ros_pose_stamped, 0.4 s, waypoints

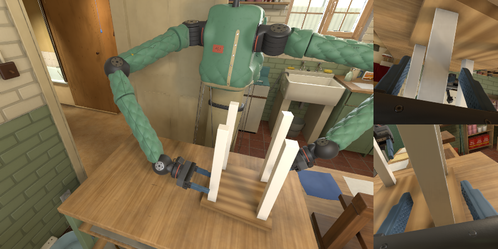R 740 141 111, -10 98 -14, 99 10 0, 72. L 524 376 123, 21 -78 -59, 96 26 0, 72. Camera 1242 252 700, -78 -34 -53, -41 91 3
right_pose: {position: {x: 0.7399, y: 0.1415, z: 0.1110}, orientation: {x: -0.507, y: -0.560, z: -0.438, w: 0.487}}
right_gripper: {position: 0.0719}
left_pose: {position: {x: 0.5244, y: 0.3759, z: 0.1226}, orientation: {x: 0.541, y: 0.708, z: -0.277, w: 0.360}}
left_gripper: {position: 0.0722}

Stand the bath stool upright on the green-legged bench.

right_pose: {position: {x: 0.7383, y: 0.1769, z: 0.1064}, orientation: {x: -0.508, y: -0.560, z: -0.438, w: 0.487}}
left_pose: {position: {x: 0.5323, y: 0.3494, z: 0.1023}, orientation: {x: 0.542, y: 0.707, z: -0.275, w: 0.362}}
